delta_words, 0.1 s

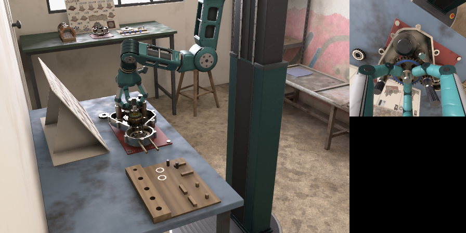R -186 549 1261, 0 100 0, 36 0 -93, 22, tips 0 -20 135, 17 10 135, -16 9 135. Base. Camera 1451, -1 43 90, 100 3 0

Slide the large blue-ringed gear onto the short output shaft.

R up 1 open 4t500497500i502501500m498502500
